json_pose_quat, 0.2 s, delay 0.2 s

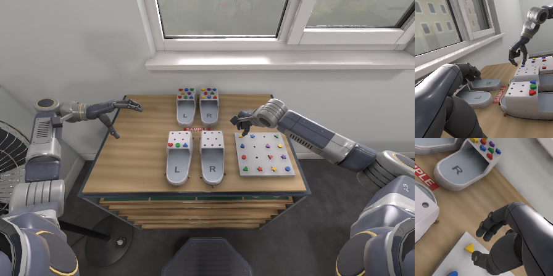R 579 -154 72, 1 1 -100, 98 20 1, 22, tips 15 28 125, 24 65 126, 7 66 125, -10 40 66, -21 39 59. L 543 297 156, -8 -65 -76, -52 68 -52, 96, tips 15 23 117, 21 -116 118, 4 -117 119, -12 -117 115, -28 -114 95. Base. Head 0 52. Camera 109 0 622, 61 0 -79, 0 -100 0
{"right": {"position": [0.579, -0.154, 0.072], "rotation": [0.001, 0.633, 0.774, 0.006], "gripper": 0.022, "thumb": [0.015, 0.028, 0.125], "index": [0.024, 0.065, 0.126], "middle": [0.007, 0.066, 0.125], "ring": [-0.010, 0.040, 0.066], "little": [-0.021, 0.039, 0.059]}, "left": {"position": [0.543, 0.297, 0.156], "rotation": [0.129, 0.240, -0.906, 0.324], "gripper": 0.096, "thumb": [0.015, 0.023, 0.117], "index": [0.021, -0.116, 0.118], "middle": [0.004, -0.117, 0.119], "ring": [-0.012, -0.117, 0.115], "little": [-0.028, -0.114, 0.095]}, "base": [0.000, 0.000, 0.000], "head": [-0.003, 0.906]}

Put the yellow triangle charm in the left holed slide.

{"right": {"position": [0.578, -0.154, 0.068], "gripper": 0.023}, "left": {"index": [0.021, -0.117, 0.117]}}
